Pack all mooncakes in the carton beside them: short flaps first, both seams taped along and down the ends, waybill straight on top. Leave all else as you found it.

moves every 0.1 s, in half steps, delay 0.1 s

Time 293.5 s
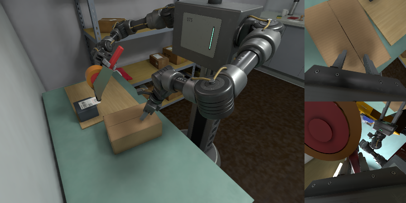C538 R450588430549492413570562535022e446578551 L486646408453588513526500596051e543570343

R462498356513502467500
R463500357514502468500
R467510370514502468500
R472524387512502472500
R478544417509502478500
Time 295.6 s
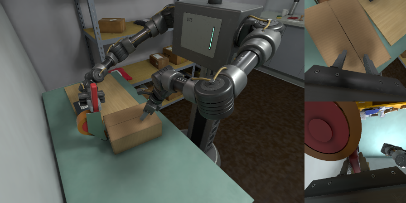C538 R441610380544488411589516542022e448595496 L486646408453588513526500596051e543570343

R524494514
R517484506
R511468503e488486514
R510458502503496494500
R514454503500496497500
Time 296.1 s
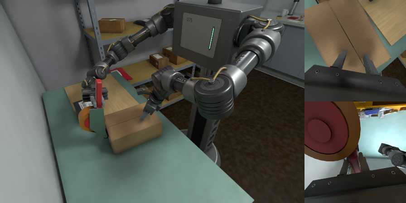C538 R444605383544488411589520541022e447595502 L486646408453588513526500596051e543569343

R517456506499498499500
R526462511497498503500
R540472517495498507500
R556486525494498514500 L503504500500506497529
R571500533491500519500 L500482500500514497500
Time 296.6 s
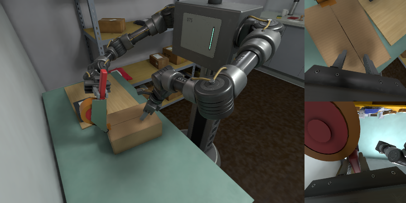C538 R450596385546488412587528541022e445592507 L486646408453588513526500596051e543570343

R587510542489500524500 L493470487500534500500
R600516547488498528500 L489474467503554503500
R611522550487498531500 L489490450504570504500
R614524550487498531500e514514550 L490498442505574506500e548484458
R617528553485500531500e515516546 L490500442505576506500
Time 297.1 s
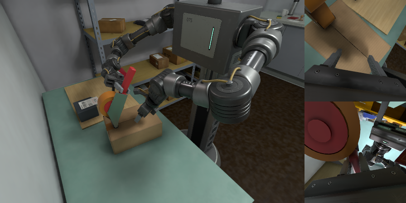C538 R473599396548490413577552537022e446595520 L485642401462587531561499579080e550567336

R617532556486498529500 L491500443505574506500
R618534557486498529500 L493512457504560504500
R617536556488498528500 L497532476
R619540556486498529500 L500540494499510501500
R619542556488498528500 L503526500
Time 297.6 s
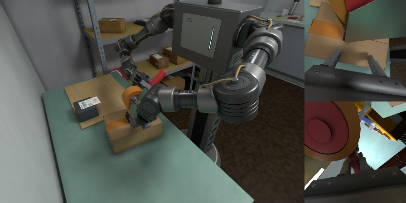C538 R502607410551492414559576528022e451601530 L483646391477585548590500543080e552563334

R614544553488500528500e537542523
R608548550488500528500e542544519 L503516500499500499500
R603548547488498528500e546546517
R596546542489498524500e549546518
R588544539489500521500e547544516
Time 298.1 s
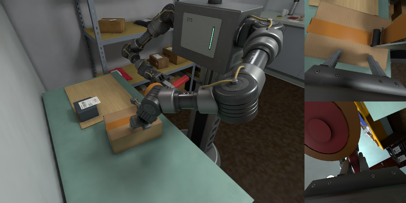C538 R529618424553495415536592517022e461611537 L483646391477584549590500543080e552564334

R579542536491500519500e547540516
R567538531492500518500e543532514
R554536523495498515500e538526511
R539532516495498513500e529518508
R525528510495500510500e521514505
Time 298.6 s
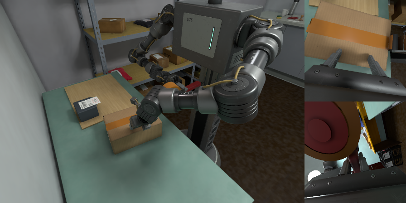C538 R547628432554498416518598509022e472620541 L483646391477584549590500543080e552565334

R508524503494500511500
R497528500494500511500
R490530495495500510500
R492536494497500508500
R490540493
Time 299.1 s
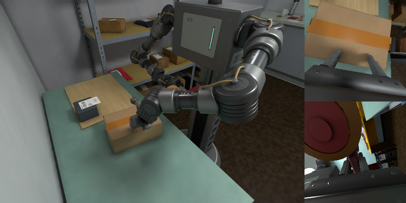C538 R549636433554498416512599506022e475623541 L483646391477584549590500543080e552565334

R489546494
R487540495497502506500
hold
R490506495
hold
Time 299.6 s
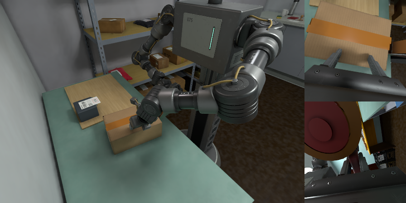C538 R549644433554498416511599505022e477624541 L483646391477584549590500544080e552565334

hold
R471466486509502483500
R454434477519502461500
R442412472523502451500
R443412474520500451500
R443412474520500454500e458470490
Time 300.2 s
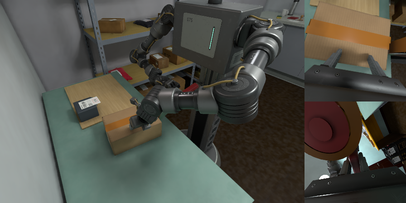C538 R542632429553496415538591519022e474622541 L482646390476584548590500544079e552565334

R447420475519500455500e458470487
R450434475517500460500
R451454477513500467500
R451464477512500472500
R456468478511502474500
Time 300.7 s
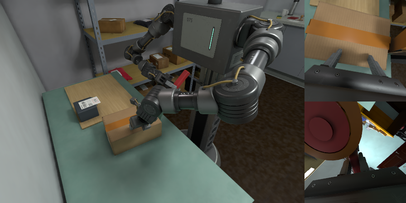C538 R530616424551491414566568532022e465615538 L482646390476584549590500544079e552565334

R481474491
R508482503500500497500
R528486512
R529488514
R519490509
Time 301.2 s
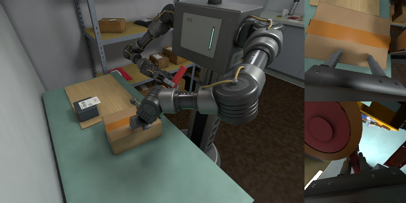C538 R529611423549490414573559535022e463614538 L482646390476584549590500544079e552565334

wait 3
R499500499
hold
R497502497
hold
hold
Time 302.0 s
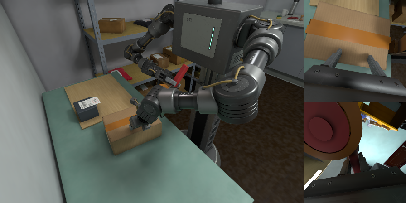C538 R531611424549490414573559535022e464615539 L482646390476584549590500544079e552565334

hold
R485446498503500494500
R466396501505500490500
R441384513e437422512
R425414528499500501500e445408540
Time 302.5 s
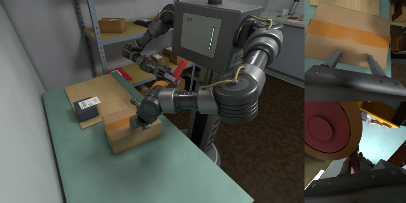C538 R528601424549490413575555536022e460611538 L482646390476584549590500544079e552565334

R402450547494500508500e461396579
R383476562491500517500e483392605
R371494570489500521500e500394612
R374496570489500521500e512406595
R377500570491500519500e518416581
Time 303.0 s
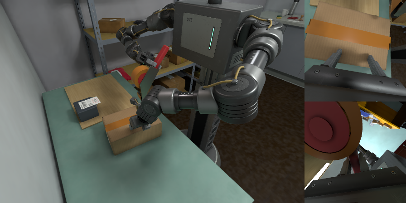C538 R503589436550491414571562534022e452586557 L482646390476584548590500544079e552564334

R378502571493498522500
R381510577496496525500
R385518582500492527500
R396530588507488529500
R401538594514486533500
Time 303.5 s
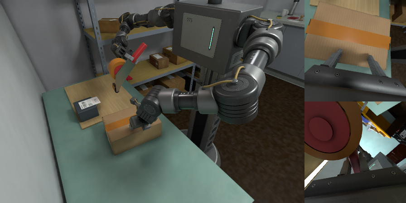C538 R474591455554497416557575533022e457567574 L482646390476584548590500544079e552565334

R407548600518482538500
R414556604522480539500
R419560604525478539500
R422560604525478539500
R424558603527476538500e447476440
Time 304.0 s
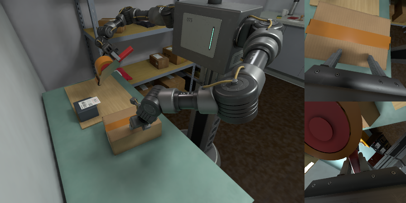C538 R451603480562527426528580553022e457559576 L482646390476584548590500544079e552564334

R424560606528474539500e444464427
R431552596525476536500e449450430
R442544581523480531500e461448440
R449540572520482528500e471450448
R445544576520482528500e475456449 Le499510501
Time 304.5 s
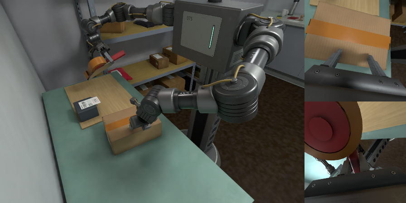C538 R434615504561558445495571570022e447549561 L482646390477584548590500544079e552564334

R430550592523478533500e477456445
R418560606528476539500e481474447
R415566603531476542500e482492457
R417580590532474544500e488514473
R416598577532472547500e492538486
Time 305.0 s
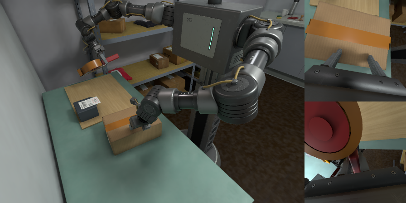C538 R417628526549582469466551579022e441542549 L482646390477584549590500544079e552564334

R415616565533472548500e496562493 Le499512499
R417624546533472548500e499574499
R431620531529474544500e501576499
R447598519523480533500e502560493
R467578511513488523500e500548489
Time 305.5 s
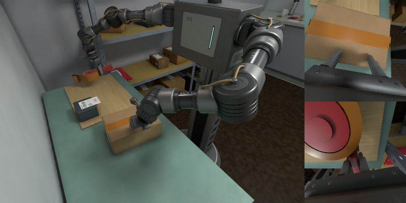C538 R398656540519598501437511577022e440557544 L482646390477584548590500544079e552564334

R484560504e500538489
R494542500501496504533e499528490
R500526500e495516494
hold
hold
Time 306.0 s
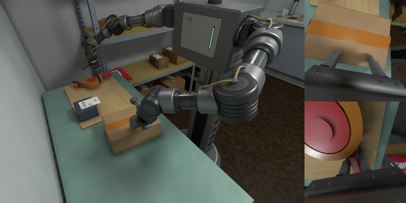C538 R394670542509599508432500574034e439566541 L482646390477584548590500544079e552565334

hold
hold
hold
hold
R499444499 L493504504496502498460
R500388497500500500484 L480494508493500498460
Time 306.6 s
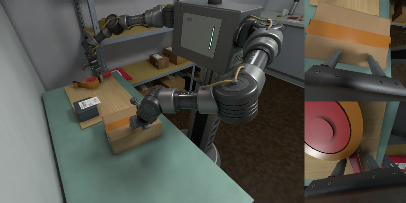C538 R394670542509599508432500574055e439566541 L482646390477584549590500544079e552564334

R502362485496502498500 L467484509492500497460
R507380466490502493500 L467474509492500497460
R513416426479504486500 L467472506492500497470
R517450389470508479500 L467474506494498497500
R521474355460510474500 L466474504494498497500
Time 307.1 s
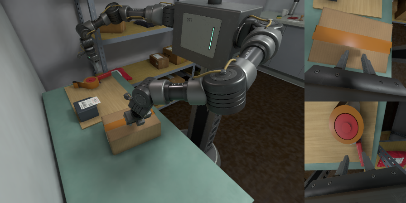C538 R395644535512599501433507574039e441550548 L476642392479588543590500544037e545560339

R522488344457510471500 L467474503494498497500
R524494337454510471500 L467472506492500497500
R524492337453512473500e486528437 L470474506
R525490338453512473500e488532443 L481484503496500498500
R523488342453512473500e492542442 L493494501
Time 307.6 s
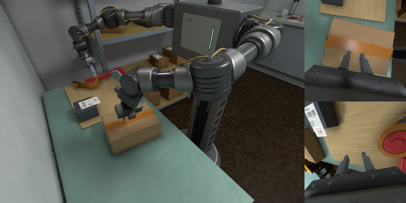C538 R400640497533588465446547570039e436554533 L468635393481590539590500544028e537554346

R520496356456510473500e497552438
R516506379459510476500e501560442
R512520418465508480500e505562452
R505530458472508485500e508560465
R502532485479506489500
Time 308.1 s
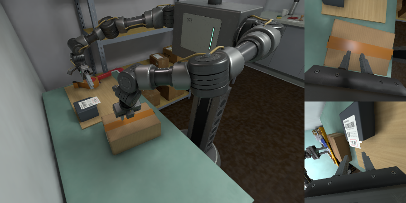C538 R406640465545562436465579551039e436566518 L467635393481590538589500545028e536553347

R502530496485504492500
R501522499490502495500
R501514499494502497500
hold
R500502500
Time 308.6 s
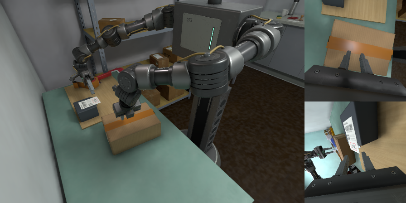C538 R406646463547550428473586542039e438576514 L467635393481591538589500545028e536553347

hold
hold
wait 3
R501498501
hold
hold
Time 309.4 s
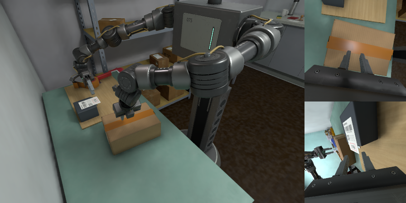C538 R406646463547550427473587542039e438576514 L467635393481591538589500545028e536553347

hold
R509508489
R519516480
R527524467
R526524463
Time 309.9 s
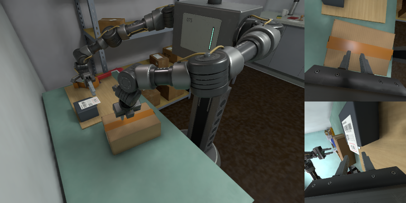C538 R408648461547550427473587542039e438577515 L467635393481591538589500545028e536553347

R521520467e506518486
R515514478
hold
R503502497
R500500500
